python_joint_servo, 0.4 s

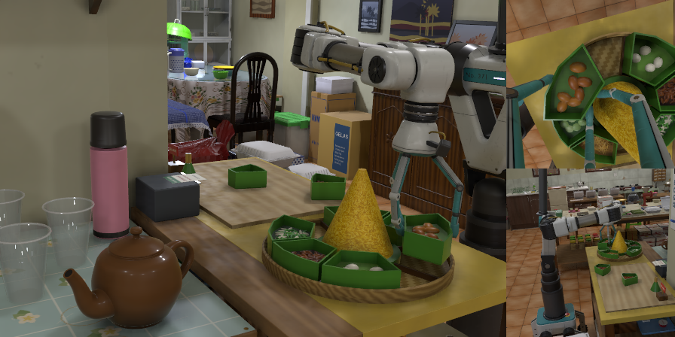R joints 106 4 -94 82 -83 88 -56, 499 155 76, 2 -1 -100, 68 -73 2, 68, tips 0 -83 197, 16 8 199, -18 8 199. Torso joints 243. Base. Camera 1340 880 463, -54 -80 -25, -83 56 3
arm.servo_j([1.849, 0.066, -1.643, 1.426, -1.453, 1.535, -0.973])
arm.gripper.move(0.068)
arm.move_thumb(0.000, -0.083, 0.197)
arm.move_index(0.016, 0.008, 0.199)
arm.move_middle(-0.018, 0.008, 0.199)
torso.move(0.243)
base.move(0.000, 0.000, 0.000)

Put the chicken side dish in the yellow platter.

arm.servo_j([1.814, 0.067, -1.666, 1.434, -1.483, 1.504, -0.967])
arm.gripper.move(0.053)
arm.move_thumb(0.000, -0.066, 0.200)
arm.move_index(0.005, -0.005, 0.194)
arm.move_middle(-0.008, -0.005, 0.194)
